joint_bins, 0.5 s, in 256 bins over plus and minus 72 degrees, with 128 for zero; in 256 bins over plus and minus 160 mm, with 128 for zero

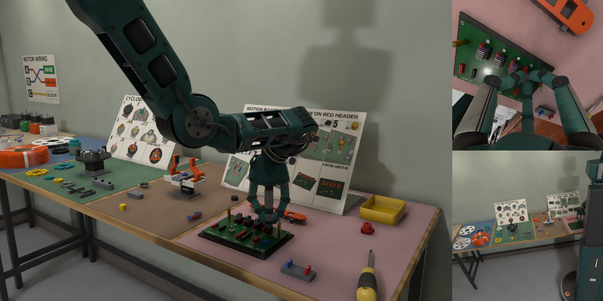R joints 5 25 64 38 -102 73, 497 27 47, 0 0 -100, 27 -96 0, 9, tips 0 -13 152, 11 6 153, -12 7 153. Torso joints 780. Base. Camera -70 -546 414, 59 77 -24, 79 -61 -2

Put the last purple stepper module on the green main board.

128 129 124 128 131 126 0 128 128 128 128 128 128 128 128 128 128 128 128 128
